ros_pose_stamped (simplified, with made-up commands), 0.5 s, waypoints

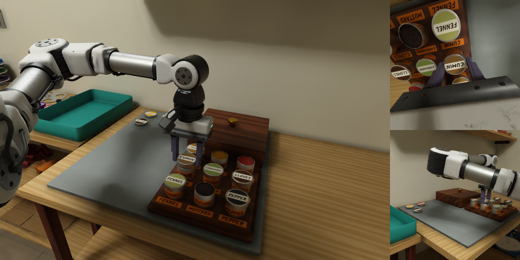R 567 -204 952, 0 0 -100, -1 100 0, 52. Base. Camera 104 -367 1302, 84 26 -48, 32 -94 5
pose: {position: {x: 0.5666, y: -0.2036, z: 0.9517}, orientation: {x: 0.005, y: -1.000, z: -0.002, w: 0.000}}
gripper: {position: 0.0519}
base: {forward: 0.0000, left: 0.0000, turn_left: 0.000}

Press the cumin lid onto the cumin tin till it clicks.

pose: {position: {x: 0.5676, y: -0.2036, z: 0.9471}, orientation: {x: 0.005, y: -1.000, z: -0.001, w: 0.001}}
gripper: {position: 0.0349}
base: {forward: -0.0001, left: -0.0002, turn_left: 0.000}
